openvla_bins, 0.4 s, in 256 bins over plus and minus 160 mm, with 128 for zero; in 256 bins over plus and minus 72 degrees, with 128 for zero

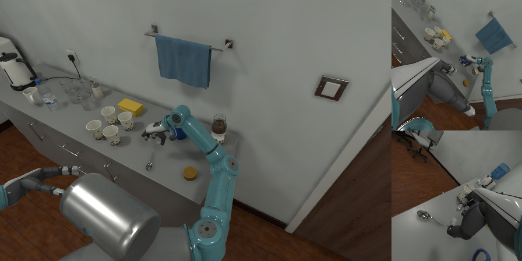R -193 58 990, -14 71 69, -96 -27 8, 13, tips 17 27 107, 18 67 108, 6 44 74. L -365 141 608, 97 8 23, 20 32 -93, 96, tips 15 12 123, 21 -106 124, 4 -106 125. Camera 857, -3 -70 -71

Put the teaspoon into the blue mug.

107 153 170 129 126 106 34 128 128 128 128 128 128 128 128 128 128 128 128 128 128 128 255 128 128 128 128 128 128 128 128 128
